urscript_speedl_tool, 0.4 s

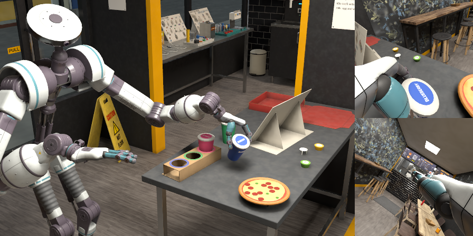R -239 778 1372, 56 79 -27, 71 -62 -34, 35, tips 72 128 92, 37 177 119, 6 189 126. L 289 906 1921, 14 91 -38, -92 -2 -39, 72, tips 21 -5 154, 29 -98 154, 6 -97 154. Base. Camera 1878, -1 37 93, 100 2 0

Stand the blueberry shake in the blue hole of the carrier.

speedl(in_tool([0.000, 0.000, 0.000, 0.00, 0.00, 0.00]), a=5) # right
rq_move(179) # right
set_thumb([0.000, 0.000, 0.000]) # right
set_index([0.000, 0.000, 0.000]) # right
set_middle([0.000, 0.000, 0.000]) # right
speedl(in_tool([-0.027, 0.158, -0.070, -0.14, 0.62, 0.15]), a=5) # left
rq_move(131) # left
set_thumb([0.000, 0.000, 0.000]) # left
set_index([0.000, 0.000, 0.000]) # left
set_middle([0.000, 0.000, 0.000]) # left
set_base([0.000, 0.000, 0.000])
